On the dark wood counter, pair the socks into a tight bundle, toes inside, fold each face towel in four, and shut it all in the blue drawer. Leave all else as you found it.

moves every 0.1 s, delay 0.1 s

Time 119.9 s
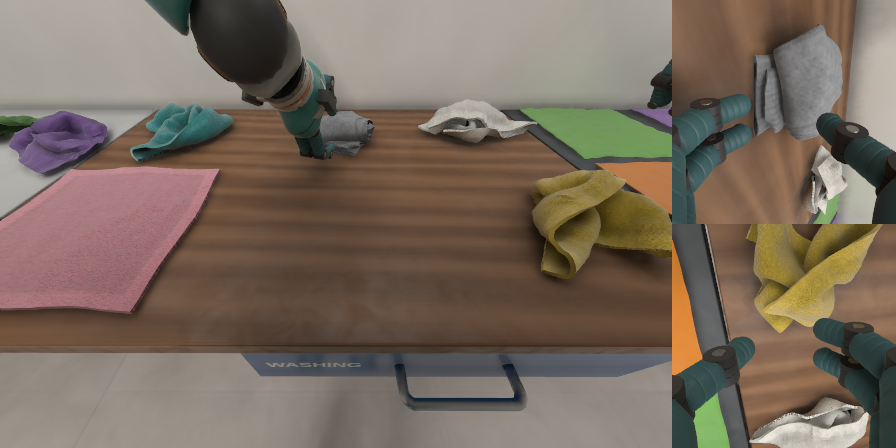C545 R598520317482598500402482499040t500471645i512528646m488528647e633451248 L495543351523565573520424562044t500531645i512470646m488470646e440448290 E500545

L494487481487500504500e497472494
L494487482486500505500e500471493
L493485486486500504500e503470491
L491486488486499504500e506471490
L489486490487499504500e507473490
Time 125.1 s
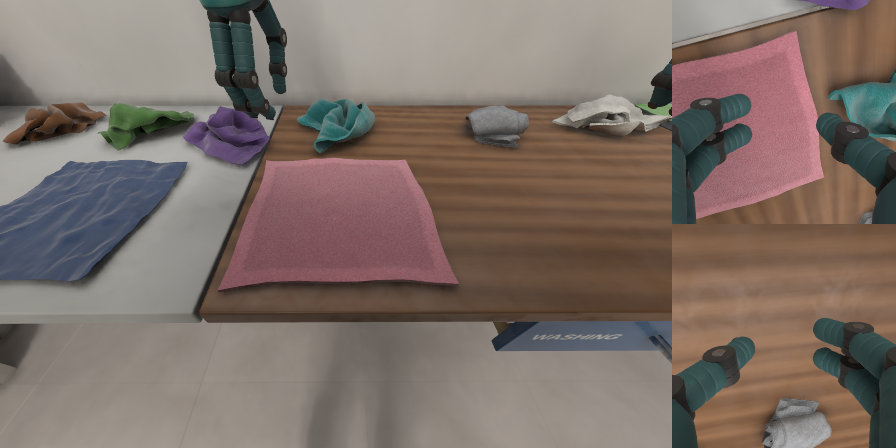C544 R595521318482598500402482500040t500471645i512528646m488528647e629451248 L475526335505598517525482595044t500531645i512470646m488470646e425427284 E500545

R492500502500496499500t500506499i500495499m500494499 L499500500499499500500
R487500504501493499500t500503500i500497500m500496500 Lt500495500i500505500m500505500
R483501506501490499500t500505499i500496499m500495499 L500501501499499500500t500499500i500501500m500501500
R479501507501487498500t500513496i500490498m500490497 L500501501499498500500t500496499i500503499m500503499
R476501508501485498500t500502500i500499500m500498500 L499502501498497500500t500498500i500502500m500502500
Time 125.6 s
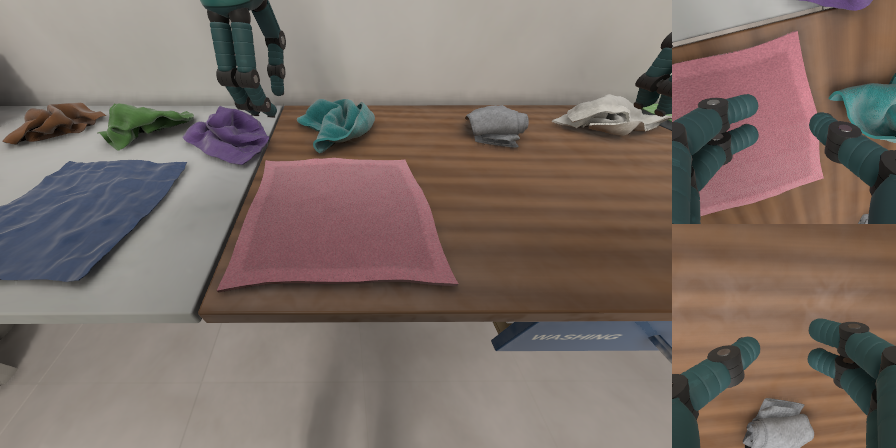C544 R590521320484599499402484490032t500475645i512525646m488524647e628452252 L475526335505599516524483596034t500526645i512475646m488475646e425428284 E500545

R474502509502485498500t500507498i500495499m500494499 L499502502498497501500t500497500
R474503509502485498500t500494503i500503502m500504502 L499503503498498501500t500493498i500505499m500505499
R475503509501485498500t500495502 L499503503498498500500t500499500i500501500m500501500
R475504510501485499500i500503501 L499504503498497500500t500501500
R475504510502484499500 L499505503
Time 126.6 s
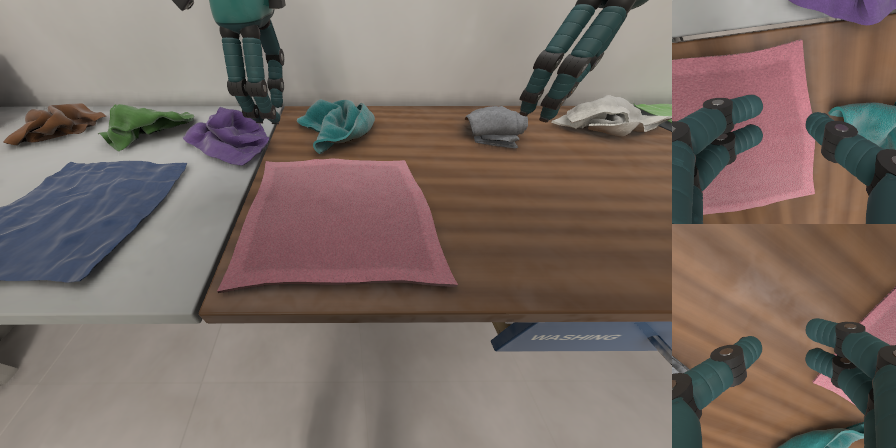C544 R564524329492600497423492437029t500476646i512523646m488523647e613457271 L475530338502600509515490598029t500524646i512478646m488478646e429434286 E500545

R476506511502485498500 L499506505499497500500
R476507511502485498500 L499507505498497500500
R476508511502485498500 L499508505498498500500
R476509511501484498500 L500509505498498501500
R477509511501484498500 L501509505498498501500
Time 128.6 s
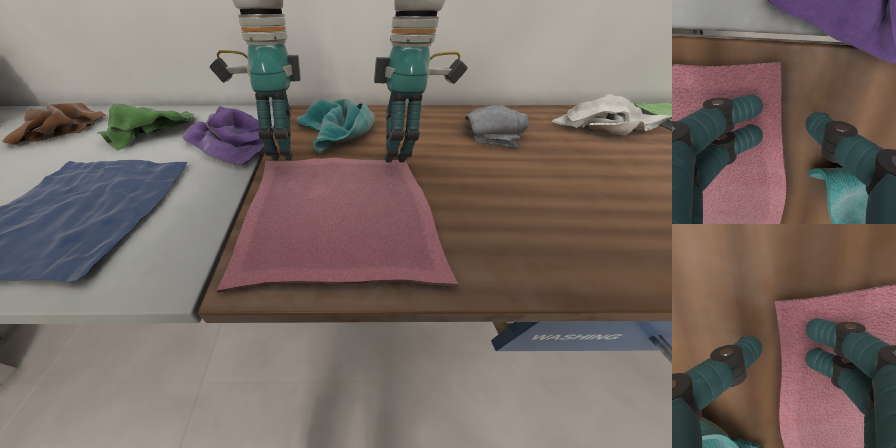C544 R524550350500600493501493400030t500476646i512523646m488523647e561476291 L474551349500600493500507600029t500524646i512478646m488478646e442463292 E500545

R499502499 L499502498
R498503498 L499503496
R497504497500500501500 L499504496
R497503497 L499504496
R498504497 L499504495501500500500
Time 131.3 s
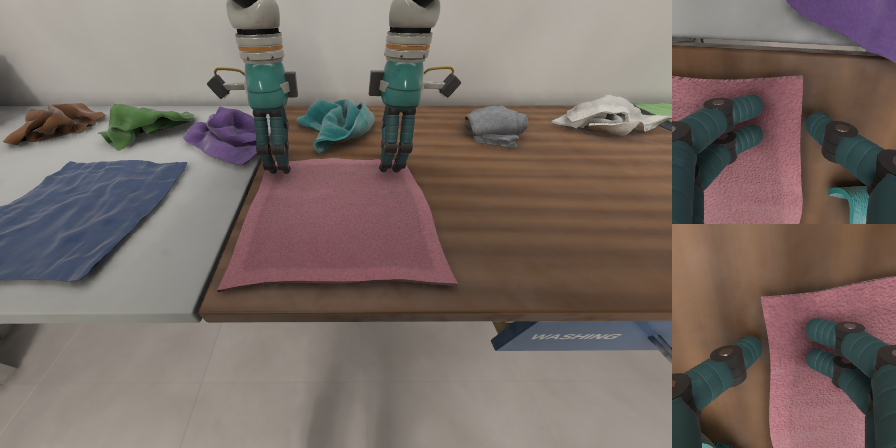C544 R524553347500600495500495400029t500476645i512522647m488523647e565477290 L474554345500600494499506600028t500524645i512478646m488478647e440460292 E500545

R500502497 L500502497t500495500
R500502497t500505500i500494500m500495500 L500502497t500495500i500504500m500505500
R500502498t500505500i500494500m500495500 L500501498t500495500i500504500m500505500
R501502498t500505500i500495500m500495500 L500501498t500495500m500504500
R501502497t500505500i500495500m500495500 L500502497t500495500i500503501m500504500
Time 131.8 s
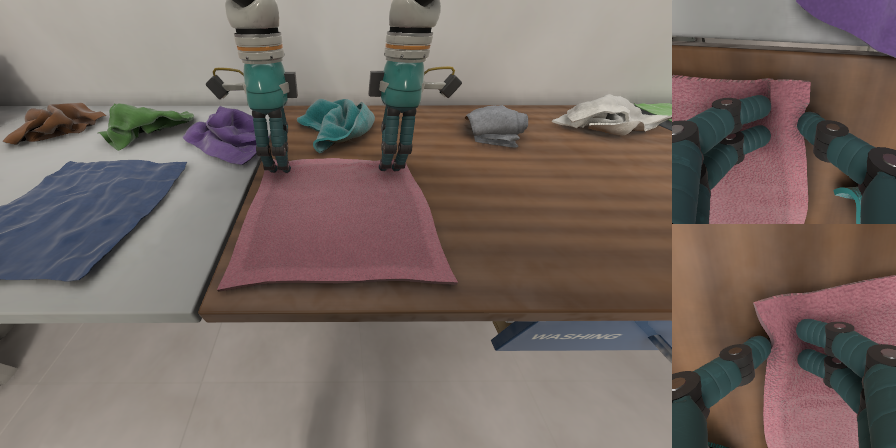C544 R522554346500600494500494400016t500483645i512516647m488516647e564478291 L473555344500600494500506600016t500517645i512484646m488484646e438460292 E500545

R501503497t500505500i500494500m500495500 L500502497t500495500i500503501m500504500
R501503497t500505500i500494500m500495500 L500502498t500495500i500503501m500504500
R501503497t500505500i500495500m500495500 L500502497t500495500i500504500m500504500
R500503497t500505500i500494500m500495500 L500503497t500495500i500504500m500504500
R500503497t500505500i500494500m500495500 L500503497t500495500i500504501m500504501
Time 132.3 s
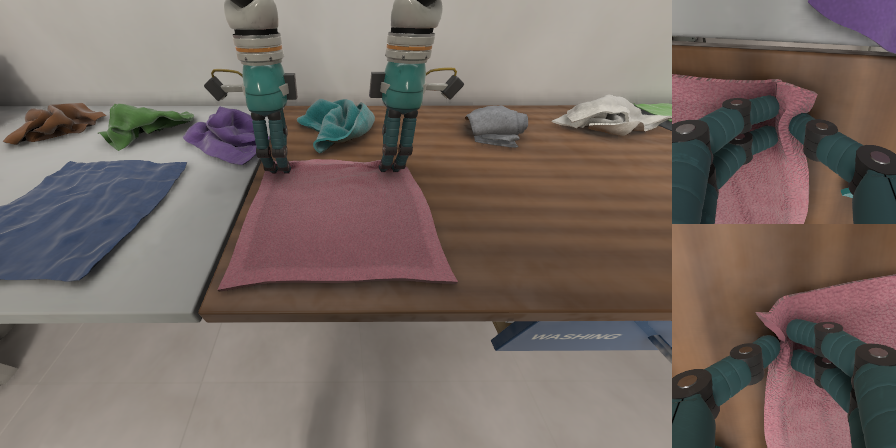C544 R523553344499600494501494400003t500489646i512509647m488510647e568477290 L474554341500600494499506600003t500511646i512490646m488490646e438458292 E500545

R501504497t500506500i500494500m500495500 Lt500494500m500504501
Rt500502499i500494499m500494499 L500503498t500498499i500504500m500504500
Ri500498499m500493499 Li500506500m500506500
Rm500493499 Lm500506500
R501504499t500507498i500496499m500497499 Li500501500m500506500
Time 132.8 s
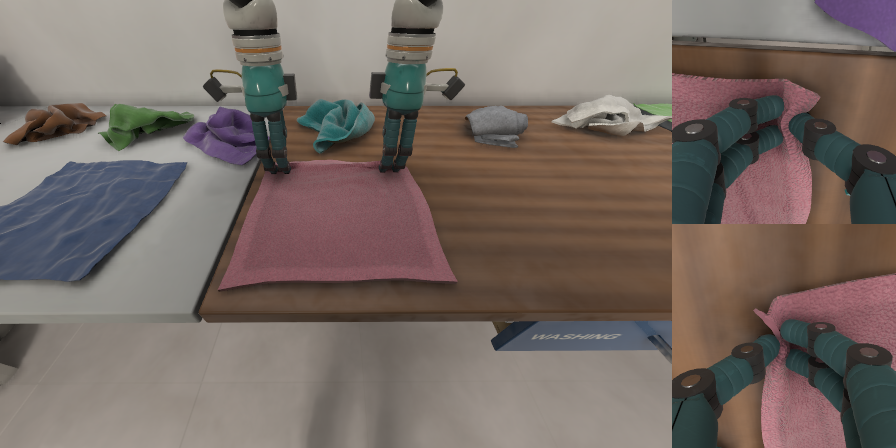C544 R523553343499600494501494400001t500488647i512506647m488506648e569477290 L474554341500600494499506600001t500512647i512493647m488494647e438457292 E500545

Rt500512495i500493497m500494496 Lt500493498i500503499m500503499
Rt500517493i500490496m500491495 L500503501t500488495i500506497m500506496
Rt500517492i500489495m500489495 Lt500483493i500510496m500510495
R501503500m500489495 Lt500483492i500511495m500511495
Lm500511495
hold
L499502500
R501500500501500500500 L499499500501500500500
R501496499502500500500 L500495499503500500500
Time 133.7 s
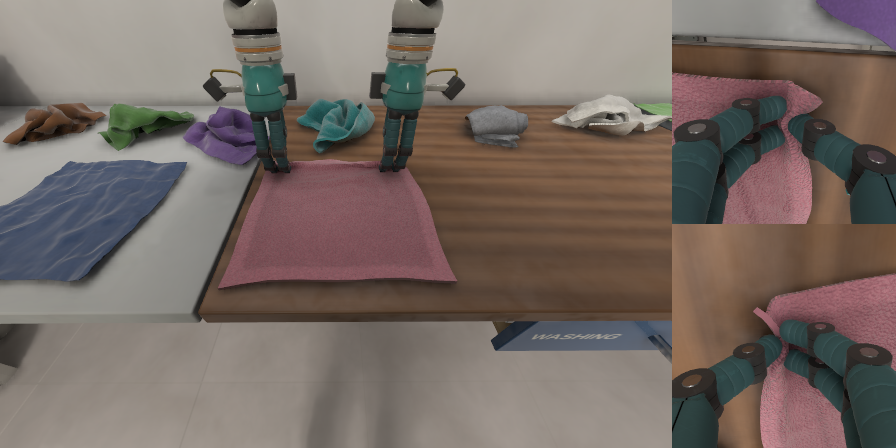C544 R522553344499600494500494400000t500490646i512505647m488506647e568477290 L473555341500600494499506600000t500510646i512494646m488495647e436458292 E500545

R501490498504500500500 L500488498505500500500
R501484497506500499500 L500483496506500500500
R500480494507500499500 L500480494507500500500
R501479491508500500500 L500479492508500500500e493467494
R501479490508501500500 L500478490509500500500e495465492
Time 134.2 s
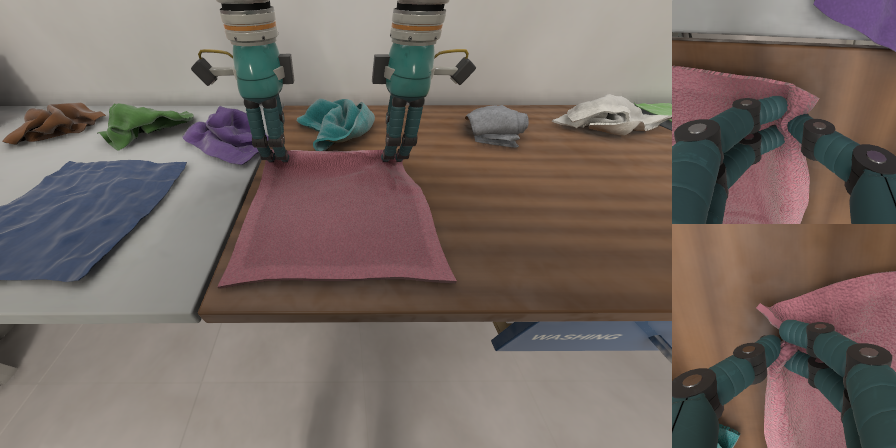C544 R522547342500600503501503400000t500490646i512505647m488506647e575473290 L473548340500600504500496600000t500510646i512495646m488495647e432447291 E500545

R501481488508500500500 L501480488508500500500e496467491
R500480486509500500500 L500480486508500500500e494471490
R500483482508500500500 L499483482508500500500e490476490
R500482481508500500500 L500482480508500500500e489477489
R500486478508500500500 L500487478508500500500e490482491
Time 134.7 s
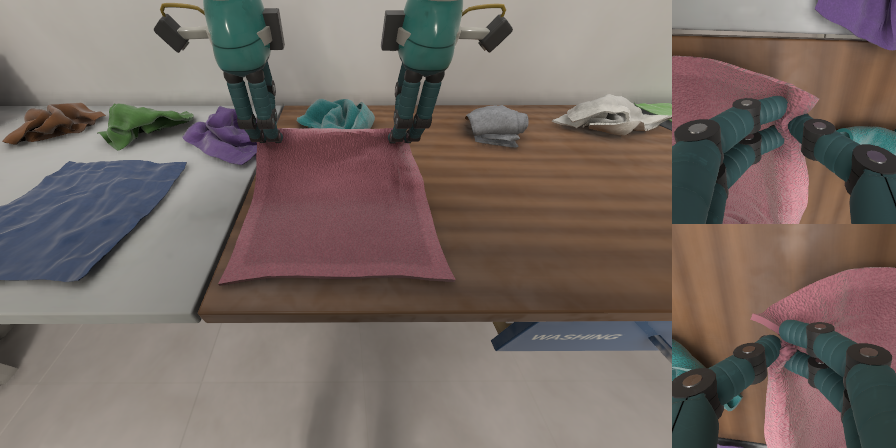C544 R522534334500598522500522402000t500490646i512505647m488506647e588463286 L473535332500597522500478597000t500510646i512495646m488495647e427428285 E500545

R500489477508500500500 L500490478508500500500e490488493
R500492477508500500500 L500492477508500500500e490491494
R500495477508500500500 L500495476508500500500
R500497475508500499500 L500497475508500500500
R501497474508500499500 L500497475508500500500
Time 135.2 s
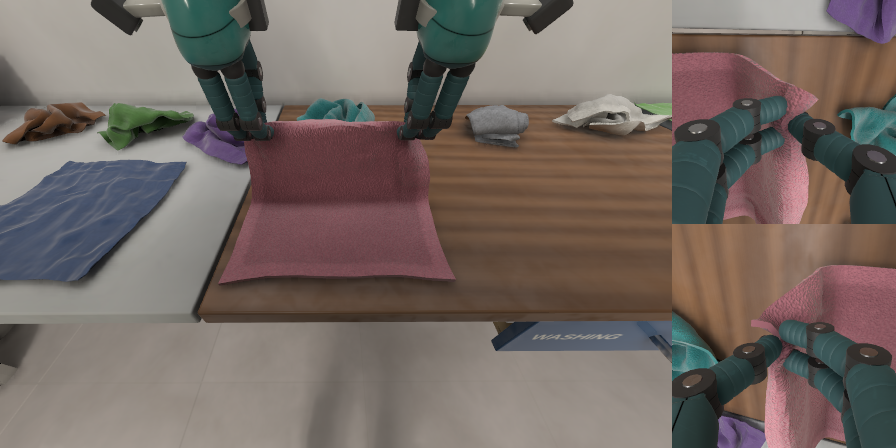C544 R522529322500593537500537407000t500490646i512505647m488506646e594461284 L473530320500593538500462593000t500510646i512495646m488495647e423422281 E500545

R500498474508500500500 L500499475508500500500
R500500474508500500500 L500501475508499500500
R501502475508500500500 L499503475508499500500
R501506476508500500500e496507501 L499506475508500500500
R500509476509501499500 L500510476508500500500
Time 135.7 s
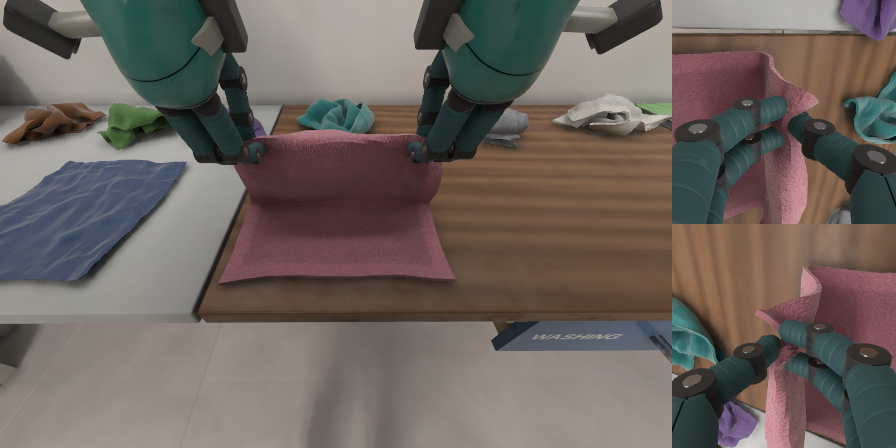C544 R522528310500587550501550413000t500490646i512505647m488506646e596462283 L473529308500586551500449586000t500510646i512495646m488495646e423423282 E500545

R500512476509501499500 L500512477508499500500
R500514477508500500500 L499515478508499500500
R501515479508500500500 L499516480509500500500
R501516482508500500500 L500517481509500500500
R500516484508500500500 L500516484508500500500
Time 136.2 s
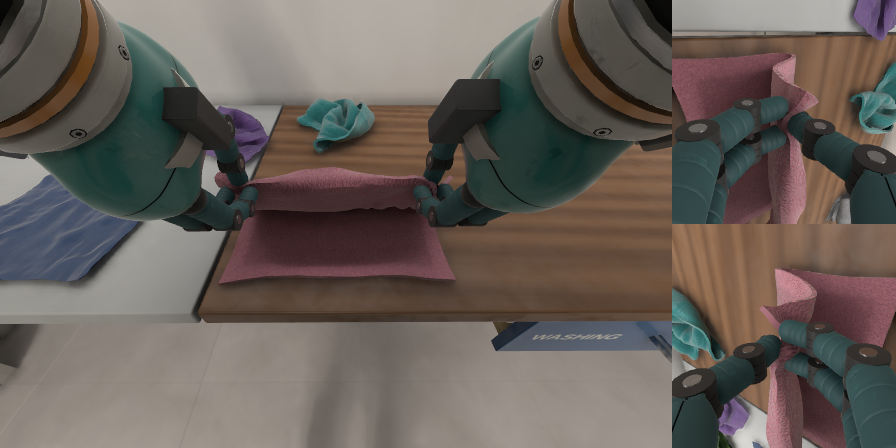C544 R522535296500576565500565424000t500490646i512505647m488506646e590474285 L473536295500576565500435576000t500510646i512495646m488495646e433440290 E500545

R500516487507500499500 L499516488507500500500
R500514490506500499500 L499515491505500500500e519526504
R500512493504500500500 L500513493504499500500e516522503
R500509495503500500500 L500509495503499500500
R500507496502500500500 L500506496502500500500
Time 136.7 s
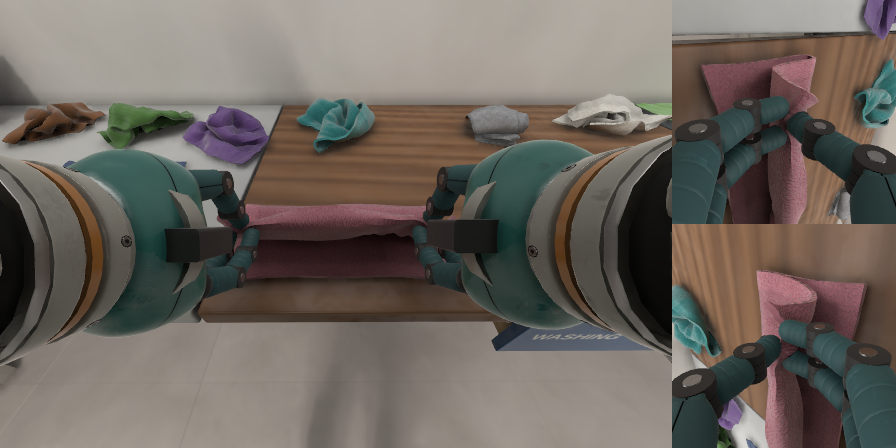C544 R522542291500569573501572431000t500490646i512505647m488506646e585483285 L473543290500569573500427569000t500510646i512495646m488495646e441451292 E500545

L499503498
hold
hold
hold
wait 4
R501502500 L499502500
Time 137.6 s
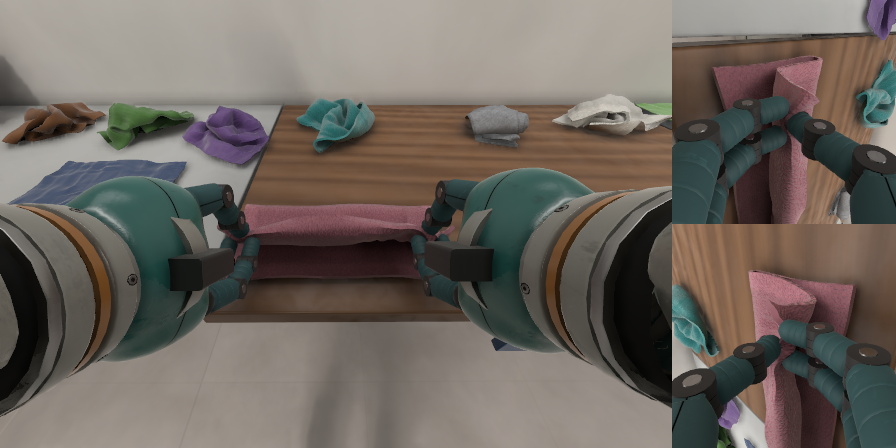C544 R522543290500568574501574432000t500490646i512505647m488506646e584485284 L473544289500567574500426567000t500510646i512495646m488495646e442455292 E500545

R501503499 L499503499
R500505498 L500505498
R500506498 L500506497501500501500
R501508498501500500500 L499508497
R501509497 L500510497
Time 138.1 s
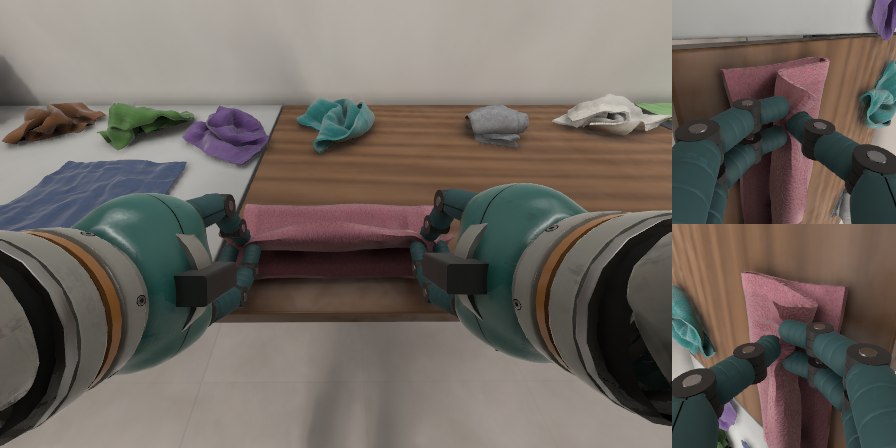C544 R522546290500567574501574433000t500490646i512505647m488506646e584486284 L473547288500567575500425567000t500510646i512495646m488495646e443457292 E500545

R500509497 L500509497
R500508498 L499507497
R501506498 L499506497
R501505498 L500506498
R500504499 L500504499
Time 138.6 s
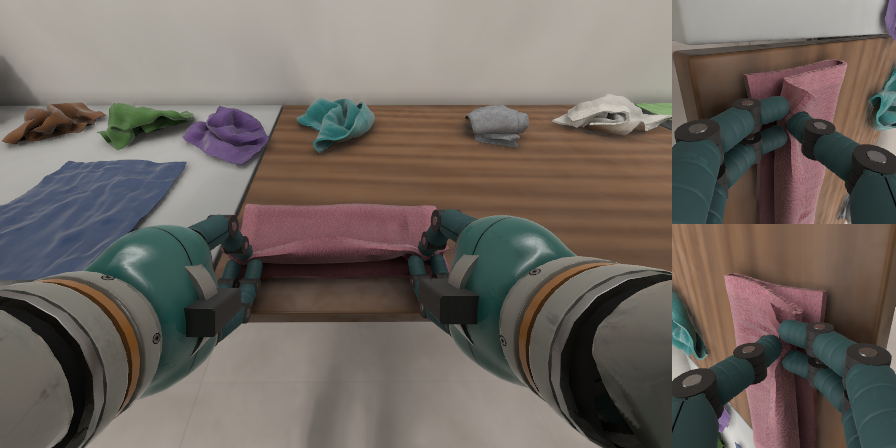C544 R523550288500567574501574433000t500490646i512505647m488506646e583490283 L473551287500567575500425567000t500510646i512495646m488495646e445463292 E500545

L500503499
R500501500
hold
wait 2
Rt500514493i500492496m500492496 L499499500t500486493i500507496m500508496
R500499500499501501500t500505496i500500498m500500498 L499498500499499500500t500495497i500499499m500500499
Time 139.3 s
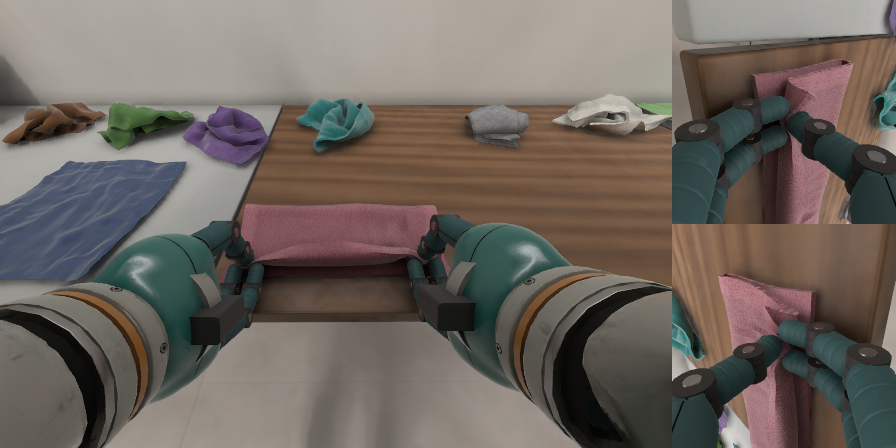C544 R522551288500567574501574433000t500490646i512505647m488506646e583490283 L473552286500567575500425567000t500510646i512495646m488495646e445464292 E500545

R500498500498501501500t500495499i500510500m500509500 L500498500498499500500t500505499i500490501m500490500
R501498499498500500500t500491499i500513500m500512500 L500498499498500500500t500509499i500488501m500487500
R501498499t500490500i500513501m500512501 L500498499498500500500t500510500i500487501m500487501
R500498500498500500500i500507501m500507501 L501498500498500500500t500506500i500493500m500492500
R499498500t500498500m500502500 L501498500498500499500i500497500m500497500
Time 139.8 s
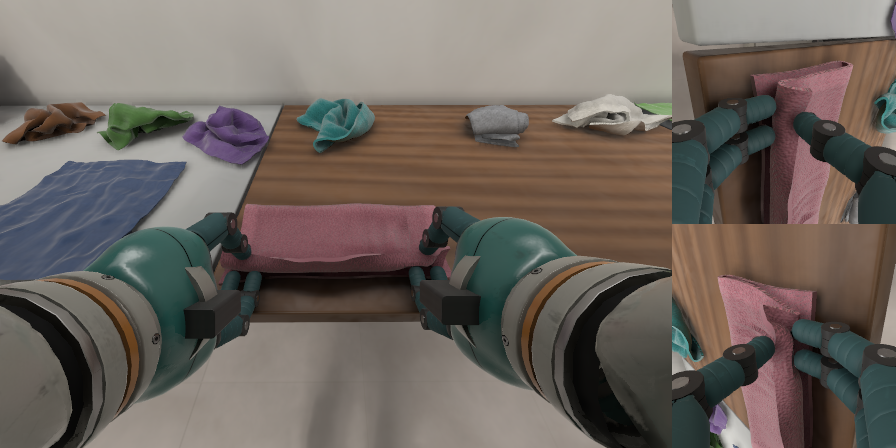C544 R523550288500569573500573431015t500483645i512516646m488516646e584490283 L472551286499569573500427569015t500517645i512485647m488485646e444462292 E500545

R500498500498500500500 L500498500498500499500
Lm500501500
R500500500
hold
hold
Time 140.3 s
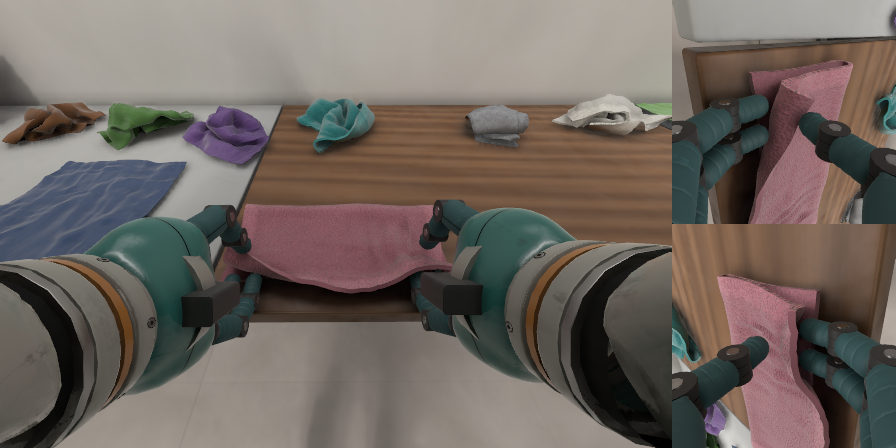C544 R522549288500571571500571429020t500481645i512519647m488518646e585488283 L473550286500571571499429571020t500519645i512482647m488482646e443460292 E500545

R500500497499500500500 L500500497498500500500
R499499494496500500500 L500500494496500501500
R499499491494500500500 L500499491494500500500
R500498490492500500500 L501498489492500500500
R500498489489499500500 L501498489489501500500
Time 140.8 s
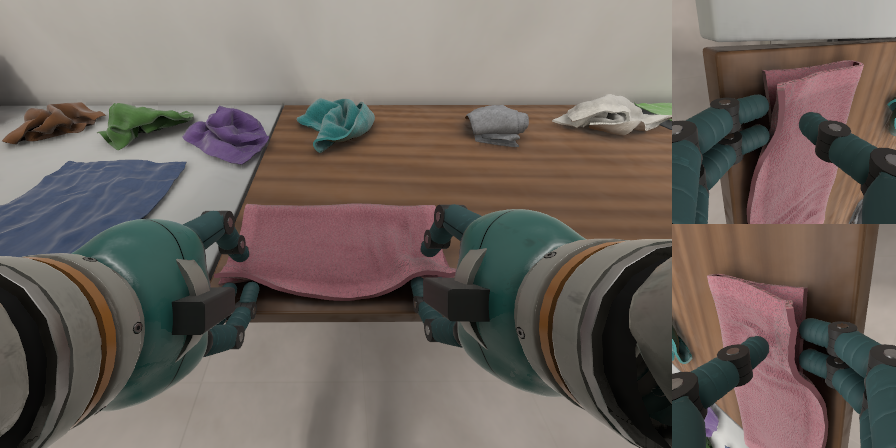C544 R522549284500576565500565424020t500481645i512519647m488518646e585488283 L473550282499577564499436577020t500519645i512482647m488482646e441457292 E500545

R500497491487499500500 L500497491487501500500
R501495495487500500500 L500495495487500500500
R502493499487500500500 L500493499487500501500
R505490502487500500500 L500489501488500500500
R508487502488500500500 L500486502488500500500
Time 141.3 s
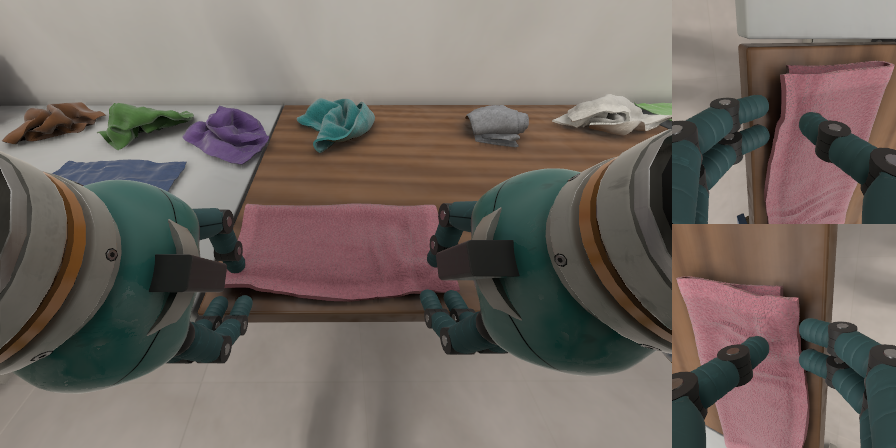C544 R523547281500588547500547412020t500481645i512519647m488518646e590482283 L473548279499589546500454589020t500519645i512482647m488482646e435448291 E500545

R508486502489500500500 L500484503489501500500
R508486502491500500500 L500484503490501500500
R508488502492500500500 L500486502492500500500
R507490502493500500500 L501488502494500500500
R505492502495500500500 L501491502495500500500
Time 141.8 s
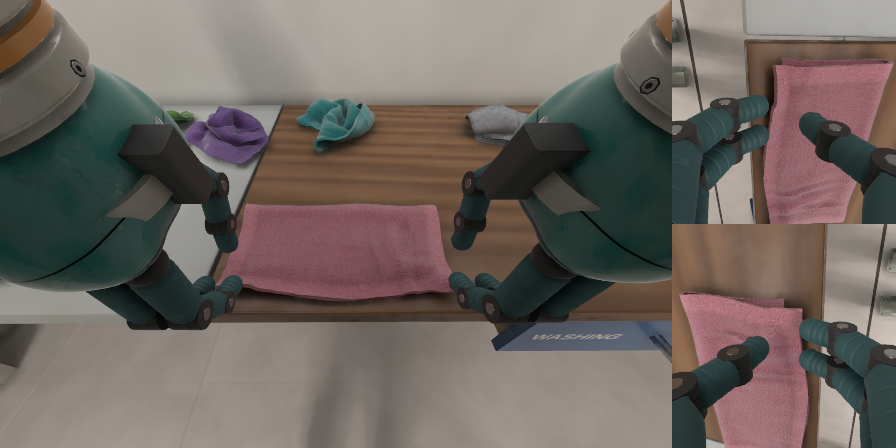C544 R528540282500596529501529404020t500481645i512519647m488518646e600469280 L473540280500596529500471596020t500519645i512482647m488482646e426430286 E500545

R503494501497500500500 L500493502
R501497500 L500496501499500500500e500493497
L500499500e501496498
Le500499500
hold
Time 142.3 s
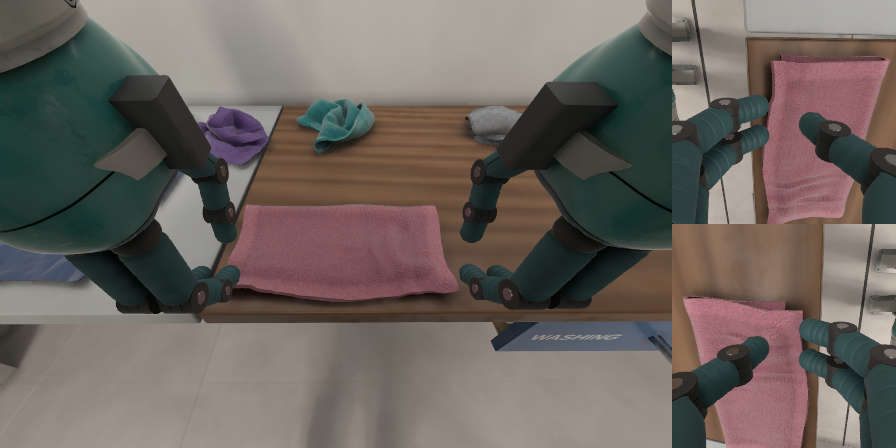C544 R530537282500597526501526403020t500481645i512519647m488518646e603466279 L475537280500597526500474597020t500519645i512482647m488482646e427427283 E500545

hold
R505497502500502500500
R511496503499504500500
R517495505498506501500
R523493507497509501500
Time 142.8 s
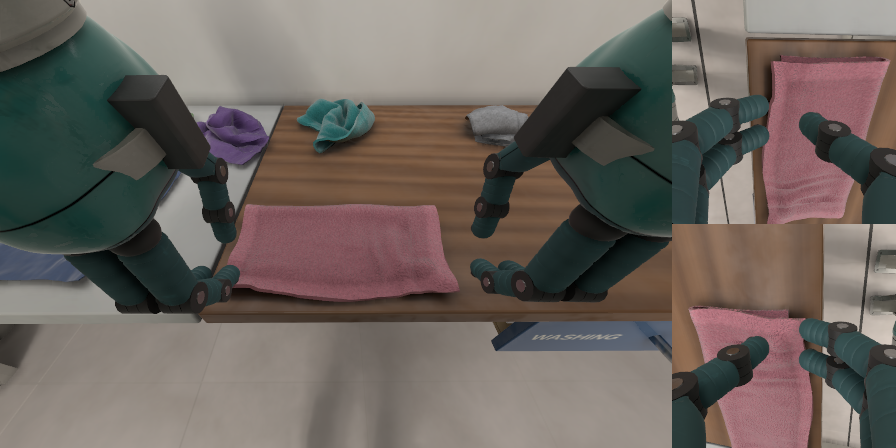C544 R532537283500597525497525403020t500481645i512519647m488518646e603466278 L473538280500597526500474597020t500519645i512482647m488482646e425427284 E500545

R528491509496511501500
R532490510496513501500
R533490511496514501500
R532490511495514501500
R531490511495513501500
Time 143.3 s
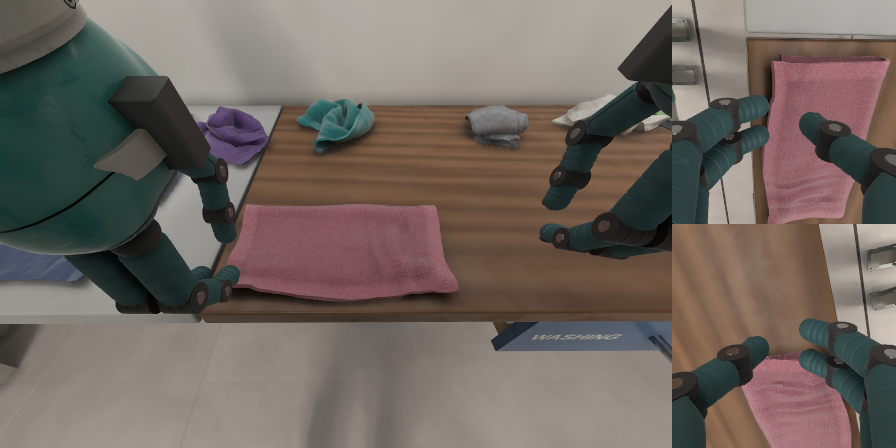C544 R548532288503598517474518405020t500481645i512519647m488518646e617459267 L473538280500597526500474597020t500519645i512482647m488482646e425428284 E500545

R530491511495513501500
R529493511496514501500
R527494511496514501500e510488484
R526494511497514501500
R525494511498514501500
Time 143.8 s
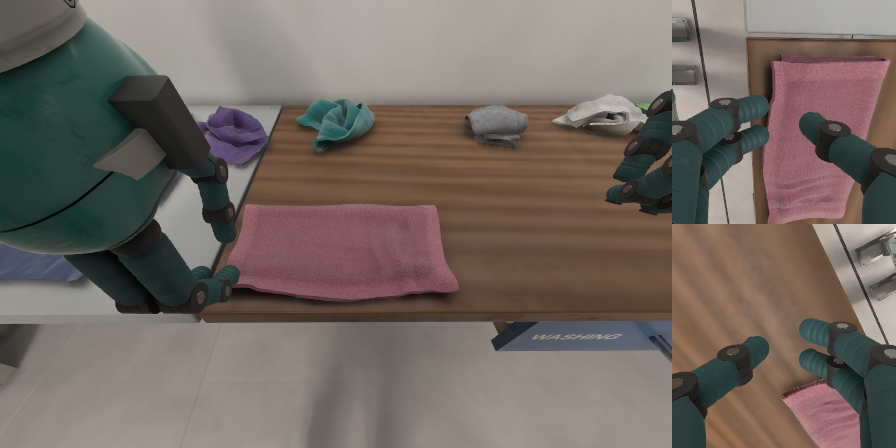C544 R565527294504600507448508415020t500481645i512519647m488518646e626451254 L473538280500597526500474597020t500519645i512482647m488482646e425428284 E500545

R525495511499514501500
R525495511499514501500
R524495511499514501500
R523496511499514501500
R522496511499514501500
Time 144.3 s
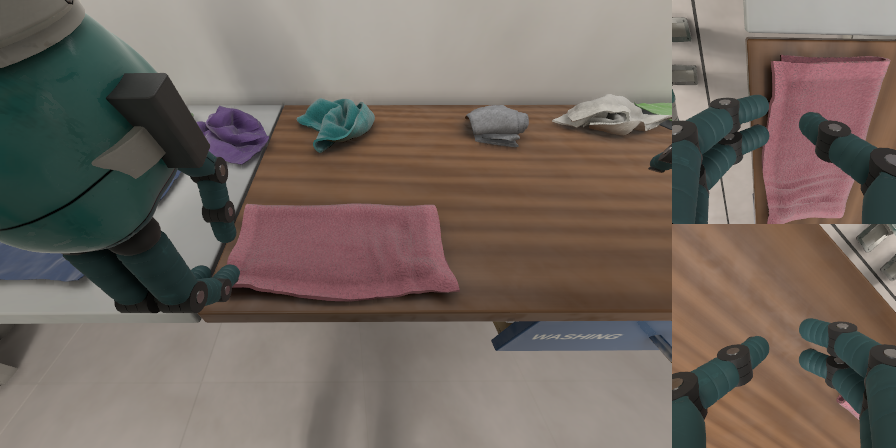C544 R577525300503600504429505430020t500481645i512519647m488518646e629449248 L473538280500597526500474597020t500519645i512482647m488482646e425427284 E500545

R521496511499515501500
R520497510498515501500
R519498510499514501500
R517498510499512501500
R515498509499511501500
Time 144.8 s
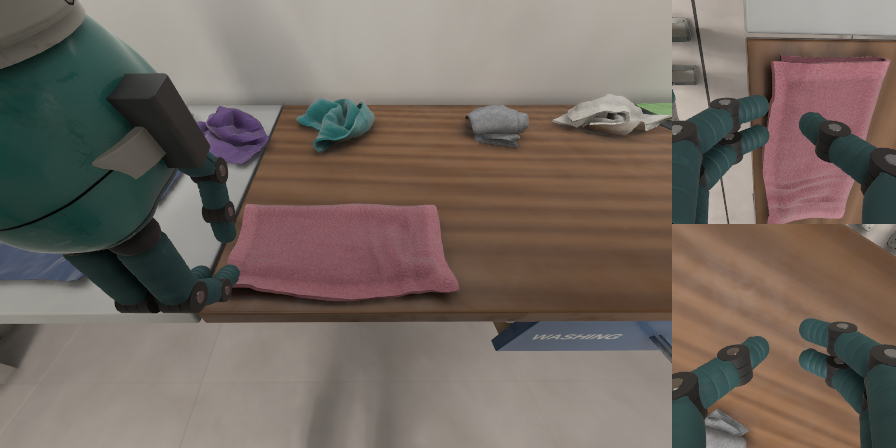C544 R588523305501600502412502452020t500481645i512519647m488518646e630448245 L473538280500597526500474597020t500519645i512482647m488482646e425427284 E500545

R511499507499509501500
R509500506500507500500
R506500504500505500500
R504500503500504500500
hold
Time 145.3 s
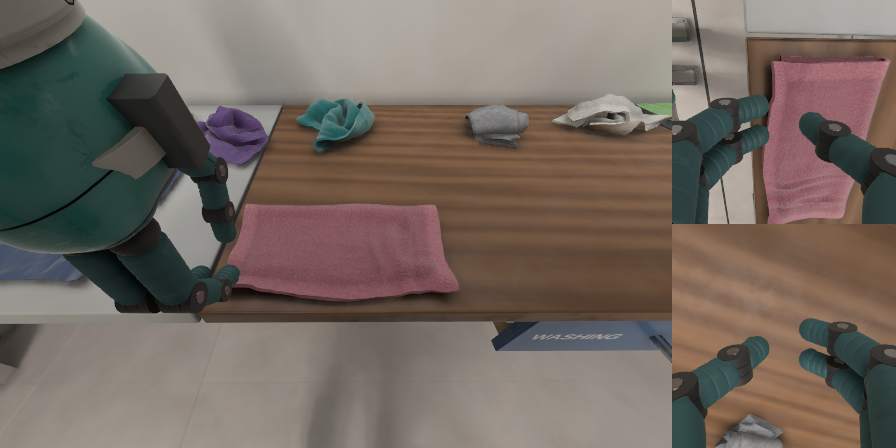C544 R593523309500600500407500464020t500481645i512519647m488518646e630448245 L473538280500597526500474597020t500519645i512482647m488482646e425427284 E500545

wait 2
L501500500
L505500502500501498500
L512500504500502495500e501500500
L521500506501503492500e504501501
L530499507502505490500e505503502
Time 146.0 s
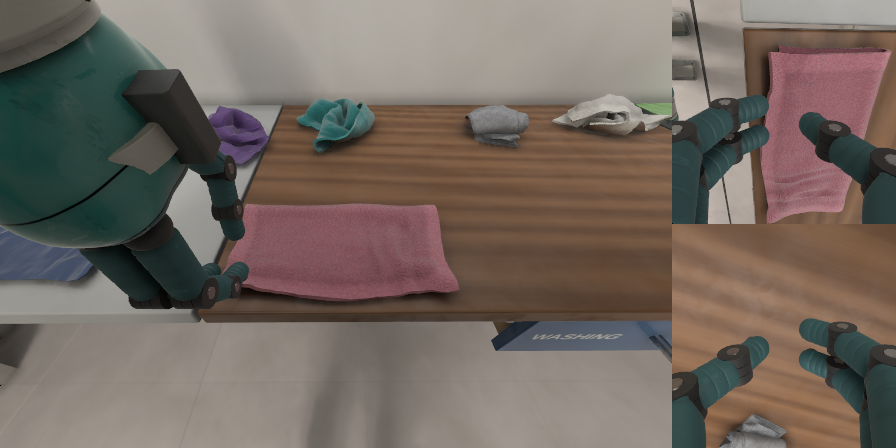C544 R594523309500600500406500465020t500481645i512519647m488518646e630448245 L476538281503596526500474597020t500519645i512482647m488482646e425427284 E500545

L538497508502507487500e504504503
L545495508501508484500e506505503
L551492506501511482500e507506504
L556487504501513480500e507506503
L559485500500516479500e508509504
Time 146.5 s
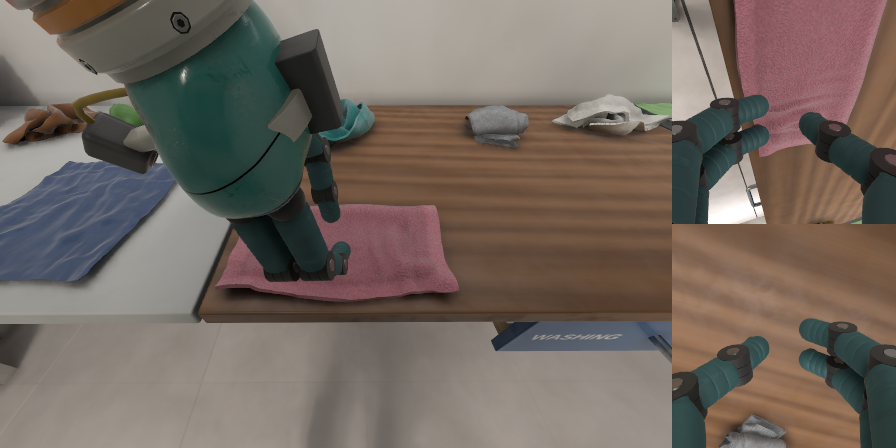C544 R594523309500600500406500465020t500481645i512519647m488518646e630448245 L498536286531591527506470595020t500519645i512482647m488482646e429430286 E500545

L560481495500518479500e509510505
L559479489500521479500e510512505
L556477484500524480500e510513505
L550476479500526482500e510513504
L541480475500527485500e511515505
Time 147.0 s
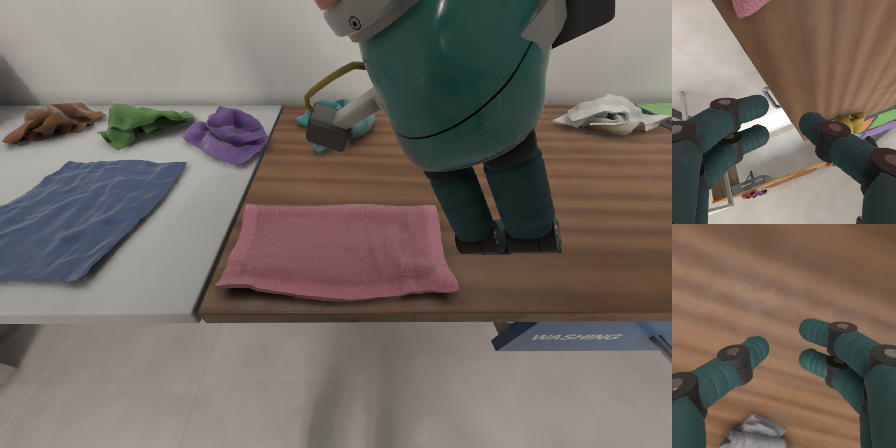C544 R594522309500600501406501465020t500481645i512519647m488518646e630448245 L531525282569572508528464589020t500519645i512482647m488482646e435434288 E500545

L533482473501529488500
L524489472502530492500
L516494475504530496500e513515503
L507502480506528500500e514515502
L500509486508527504500e514515502
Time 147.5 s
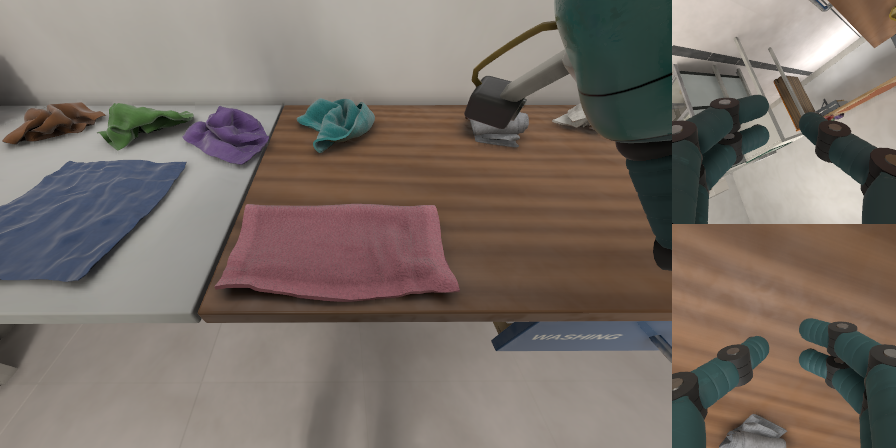C544 R594523309500600500406500465020t500481645i512519647m488518646e630448245 L549517267575558468562454563020t500519645i512482647m488482646e443441290 E500545

L495514494510525507500e514515502
L491518504512522509500e513514501
L488521512514519512500e513513500
L486522519515516514500e513512500
L485521526516512515500e513512500
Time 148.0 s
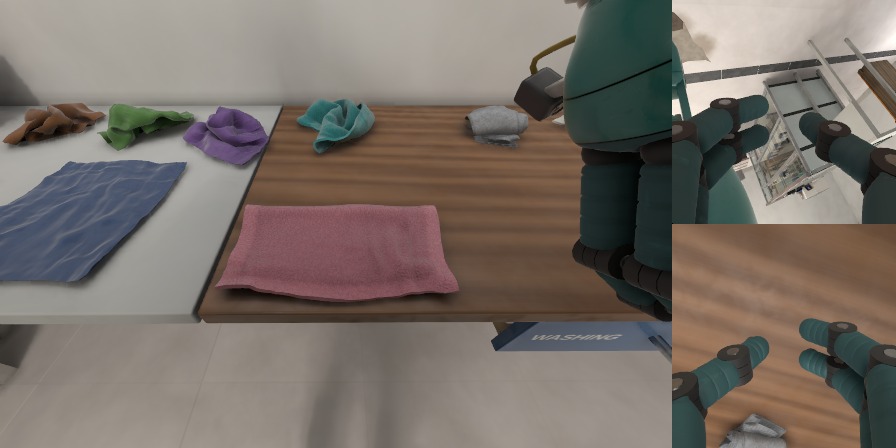C544 R595522308500600500406500465020t500481645i512519647m488518646e632448245 L547524264547575453588457521020t500519645i512482647m488482646e452449290 E500545

L485519532516508516500e512511499
L485515535516506516500e512509498
L485512536516503515500e511509498
L486509535516501514500e509509498
L487506533515500513500e509507498
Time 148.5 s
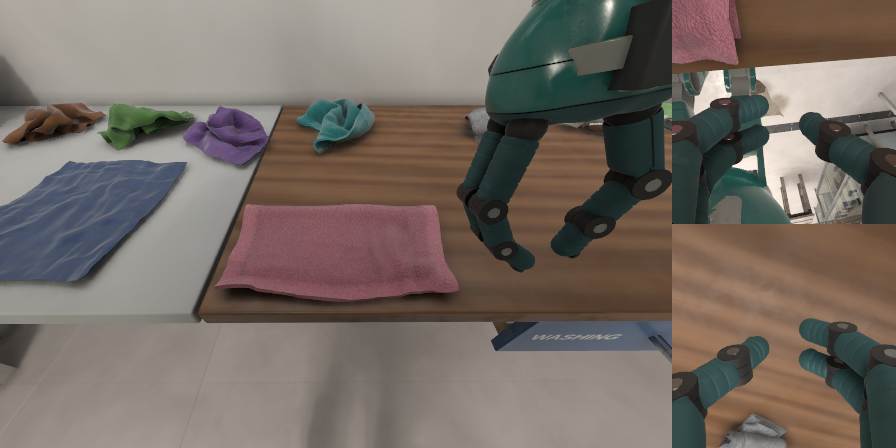C544 R594523309500600500406500465020t500481645i512519647m488518646e630448245 L535535284514596475599485497020t500519645i512482647m488482646e457457290 E500545

L487504530513498512500e508507499
L488501526511497510500e506506499
L491500522509498508500e505504499
L493499517507498507500e505503499
L494500512505498505500e503503499
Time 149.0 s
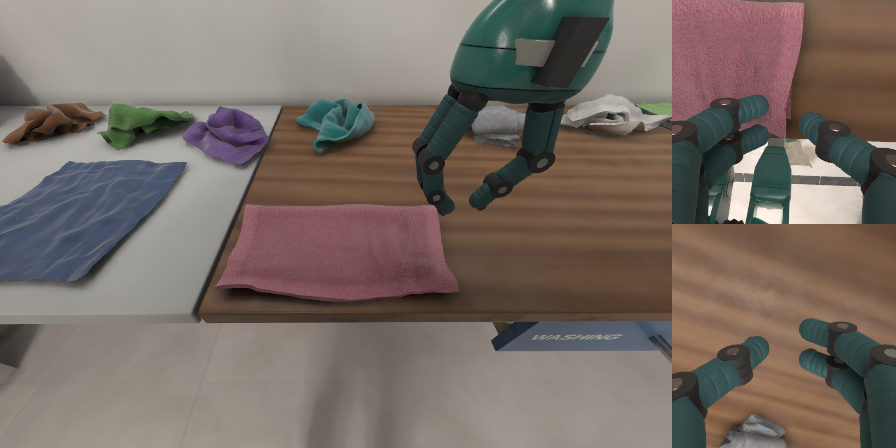C544 R594523309500600500406500465020t500481645i512519647m488518646e630448245 L529537298496600495600504498020t500519645i512482647m488482646e460459290 E500545

L497499507504499503500e501501499
L499499503
hold
hold
L500502500t500503500i500497500m500497500
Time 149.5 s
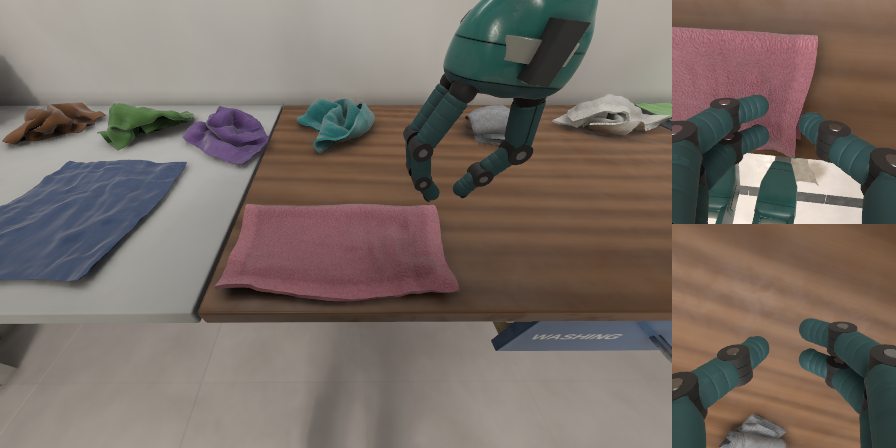C544 R594523309500600500406500465020t500481645i512519647m488518646e630448245 L527537302491600500600509500020t500519645i512482647m488482646e461460289 E500545

L500504500t500506500i500494500m500494500
L500507500i500495500
L501509500
L501511499500500501500
L501513500
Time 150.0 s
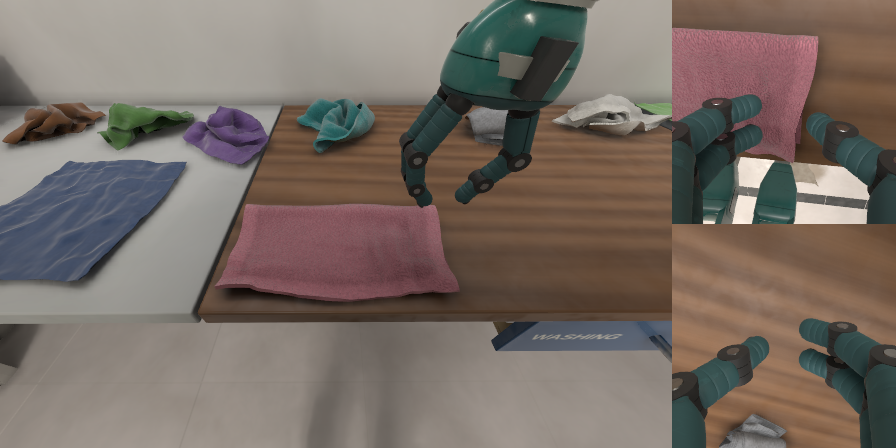C544 R594523309500600500406500465020t500481645i512519647m488518646e630448245 L527539302491600500600509500031t500525645i512477647m488477646e462462289 E500545

L501514500500500501500
L501514500
L501514500
L501514500500500501500
L501512499
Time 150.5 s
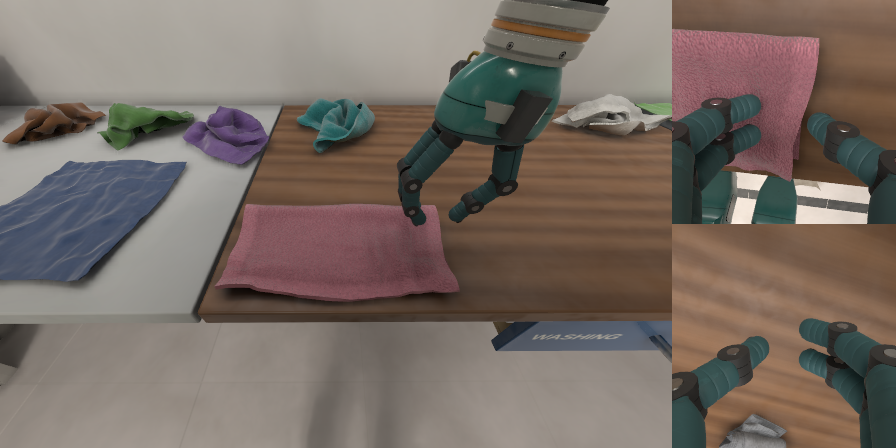C544 R594523309500600500406500465020t500481645i512519647m488518646e630448245 L528547302490599500599510500031t500525645i512476647m488476646e464466288 E500545

L501511500
L501509500
L501507500
L500505500500500501500
L500504500
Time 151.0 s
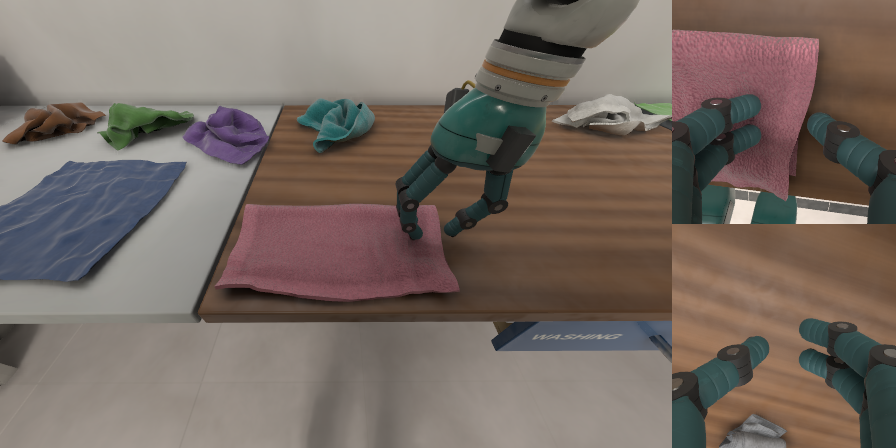C544 R594523309500600500406500465020t500481645i512519647m488518646e630448245 L528552302489599500599511500031t500525645i512476647m488476646e466470287 E500545

hold
hold
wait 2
L500502500
L500503500
L499503500
